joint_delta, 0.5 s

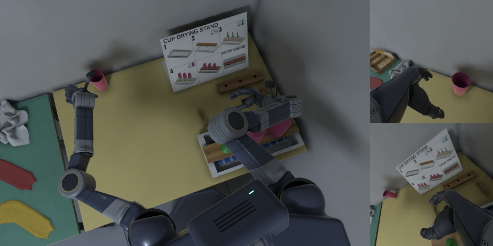R joints -28 104 113 105 -58 -92 -31, 497 -161 1087, 0 88 -47, 84 -26 -48, 68, tips 15 5 125, 24 88 126, 6 88 125, -10 40 66, -21 39 60. L joints 46 79 -87 50 50 -53 80, 704 445 1005, 30 -19 -94, -54 -84 1, 88, tips 15 5 125, 24 -98 125, 6 -98 125, -10 -40 66, -21 -39 59. Torso joints 660. Base. Camera 107 113 2173, 30 -6 -95, -20 -98 0

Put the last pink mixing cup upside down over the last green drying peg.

R535510590453555494649501t500500500i500501500m500500500r500500500l500500500 L501501500501500499500501t500500500i500500500m500500500r500500499l500500500 B500500500
